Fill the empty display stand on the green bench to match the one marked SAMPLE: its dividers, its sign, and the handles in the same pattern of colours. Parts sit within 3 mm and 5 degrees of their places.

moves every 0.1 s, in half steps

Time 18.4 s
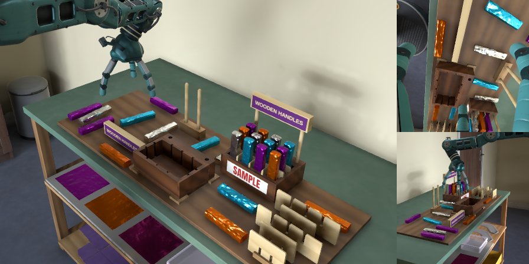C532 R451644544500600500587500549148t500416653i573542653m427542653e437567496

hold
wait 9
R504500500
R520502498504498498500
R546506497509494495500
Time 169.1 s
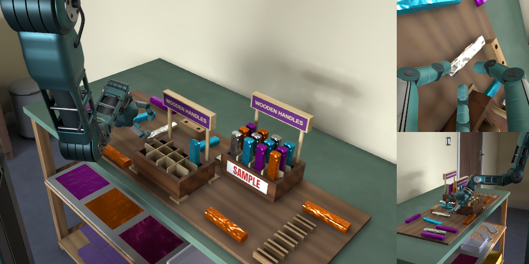C532 R460684551550572548586465463041t500471652i524514652m475514652e438631451

hold
R506516503t500498500i503502500m498501500
R509532507500502500500
R509536507i502501500
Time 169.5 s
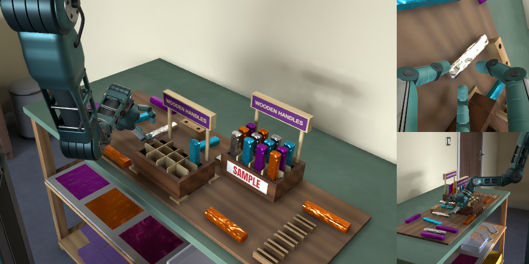C532 R461688551550572548586465462045t500469652i527515652m473515652e439631452

R509534507
R507530505
R504524504
R502512502
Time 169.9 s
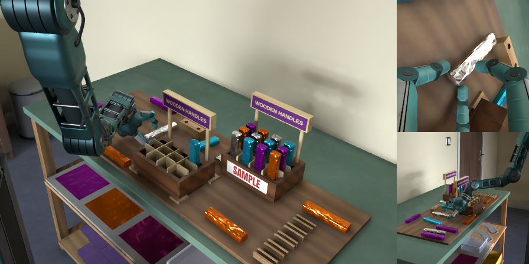C532 R462694552550572548586465462046t500469652i527516652m473516652e439630455

R502504500
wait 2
Rt500502500i498499500m502499500
R500502500t500504500i496498500m504498500
Ri496498500
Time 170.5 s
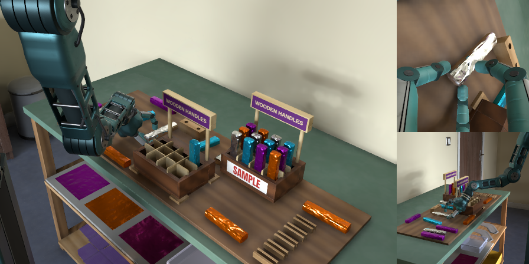C532 R462694552550572548586465462042t500471652i525515652m475515652e439630455

R500502500t500504500i496498500m504498500
R498502500t500504500i496498500m504498500
Rt500504500i496498500m504498500
R500500500t500504500i496498500m501499500
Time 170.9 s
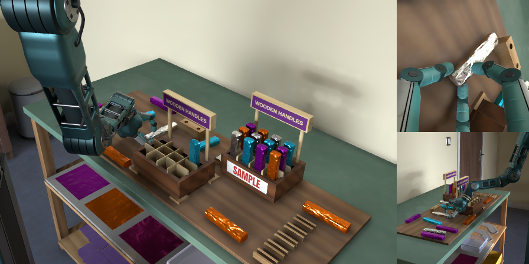C532 R462695553550572548586465462033t500475652i521512652m478513653e439630455

Rt500499500i496498500m500500499
Ri496498500
Ri496498500
Ri496497500
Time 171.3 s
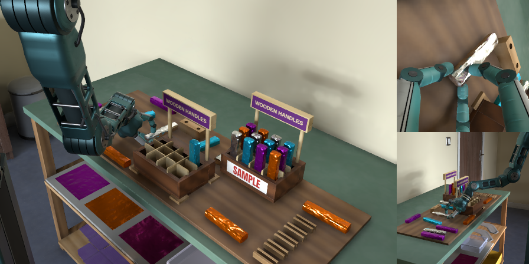C532 R462695553550572548586465462030t500474652i516509653m478513652e439630455

Ri496497500m499500500
Ri496497500
Rt500502499i497498498m503498499
Rt500506498i493496495m507496497
Ri493496496m507496498
hold
Rt500505499i493496497m507496498
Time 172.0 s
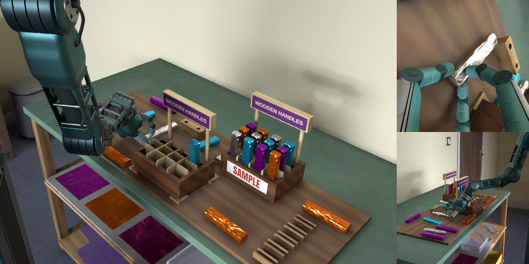C532 R462694553551572548586465462025t500476652i512507652m479512652e439630455

Rt500506498i492496496m508495497
Rt500507498i491495496m509495496
Rt500508497i491495495m510494495
Ri490494495m511494495
Rt500509496i489494494m512493494
R500502500t500510496i489493494m513492494
R500496500t500511495i488493493m514492493
R500488500t500512495i487493493m515491492
R500480500t500513494m516490491
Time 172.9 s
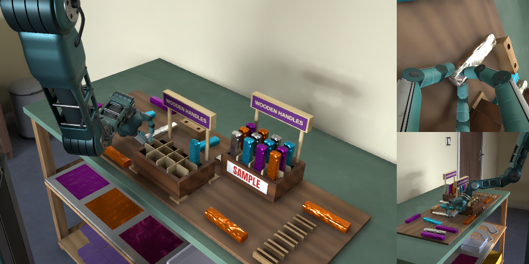C532 R462693553551572548586465462022t500477652i510506650m480512652e439631454

R502474500t500511495i491495495m514492493
R502470500i493496496
R500464500m514491493
R500462500i496498498m514491493
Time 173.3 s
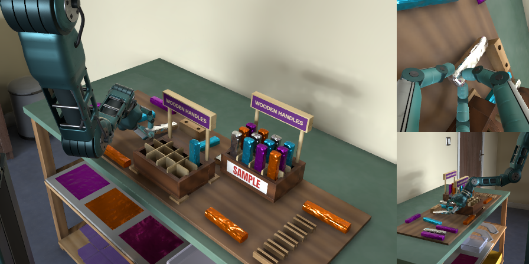C532 R462687552550572548586465462019t500477652i507504649m480512651e439631453

R500462500
R500466500i498499499m514490493
R500470500m514490492
R500482502m513490492
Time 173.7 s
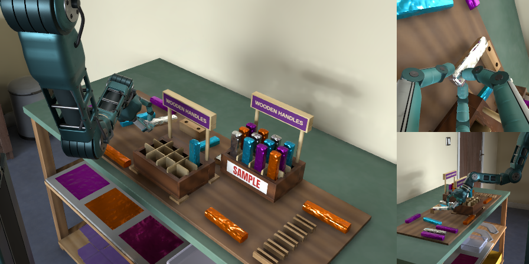C532 R462679552550572548586465462019t500477652i507504649m480512651e439631453

Ri498499500m513489493
R500500500t500512495m513489493
Rm513489493
R500498496500498498500m513489493
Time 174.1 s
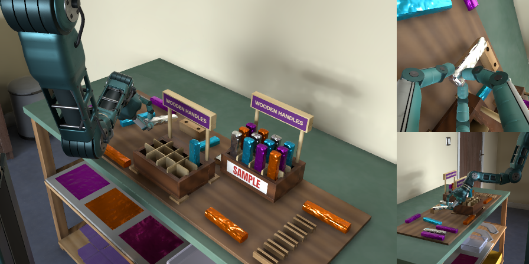C532 R462679553550572548586465462019t500477652i507504649m480512651e439631453

R502488484501486490500i499499499m513488492
R504476467502474482500m513488492
R509464451503462472500t499512495i499500500m513488493
R511458438502454462500t499513494i498499499m514487491
